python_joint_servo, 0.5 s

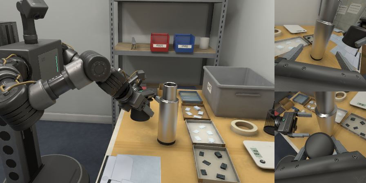R joints 86 56 -60 90 -73 9 -102, 636 -324 916, 46 54 -71, 76 -65 0, 71. L joints 60 -2 -58 77 -19 -30 -125, 680 -199 869, 62 -76 -21, -77 -64 0, 110. Torso joints 531. Camera 671 -1084 1275, -7 93 -35, 100 8 2
right.servo_j([1.504, 0.969, -1.049, 1.578, -1.271, 0.152, -1.776])
right.gripper.move(0.071)
left.servo_j([1.047, -0.036, -1.006, 1.341, -0.327, -0.516, -2.188])
left.gripper.move(0.110)
torso.move(0.531)

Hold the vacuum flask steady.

right.servo_j([1.959, 0.757, -1.569, 0.984, -1.351, 0.643, -2.218])
right.gripper.move(0.057)
left.servo_j([1.099, -0.152, -1.025, 1.089, -0.277, -0.398, -2.239])
torso.move(0.530)
